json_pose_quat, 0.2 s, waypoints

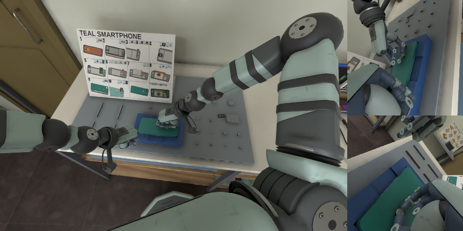R 424 -89 55, 0 2 -100, 41 91 2, 3, tips 14 27 90, 15 49 92, 6 38 54, -9 36 48. L 374 51 92, 0 -1 -100, -47 88 -1, 0, tips 18 -37 67, 15 -40 104, 5 -37 62, -8 -34 56. Base. Head -18 57. Camera 121 -21 629, 51 -16 -84, -31 -95 0
{"right": {"position": [0.424, -0.089, 0.055], "rotation": [0.001, -0.208, -0.978, -0.009], "gripper": 0.003, "thumb": [0.014, 0.027, 0.090], "index": [0.015, 0.049, 0.092], "middle": [0.006, 0.038, 0.054], "ring": [-0.009, 0.036, 0.048]}, "left": {"position": [0.374, 0.051, 0.092], "rotation": [0.000, 0.240, -0.971, 0.004], "gripper": 0.000, "thumb": [0.018, -0.037, 0.067], "index": [0.015, -0.040, 0.104], "middle": [0.005, -0.037, 0.062], "ring": [-0.008, -0.034, 0.056]}, "base": [0.000, 0.000, 0.000], "head": [-0.310, 1.001]}

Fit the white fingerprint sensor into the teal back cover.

{"right": {"position": [0.425, -0.089, 0.053], "rotation": [0.006, -0.208, -0.978, -0.009], "gripper": 0.000, "thumb": [0.015, 0.033, 0.088], "index": [0.016, 0.044, 0.090]}, "left": {"index": [0.015, -0.039, 0.105], "ring": [-0.008, -0.033, 0.056]}, "head": [-0.307, 1.000]}
